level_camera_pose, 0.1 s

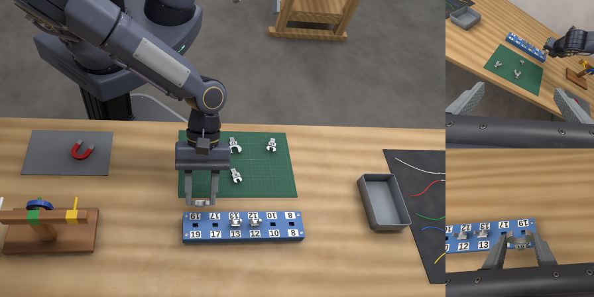R 44 709 332, 4 77 -64, -100 0 -7, 41. L 153 531 775, 4 56 -83, -89 -36 -29, 110. Camera 806, 11 83 54, 99 -13 0
R511677333504577436400500493041 L538633444504556417411464471110

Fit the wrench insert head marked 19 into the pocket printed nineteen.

R510677330505565424400500493031
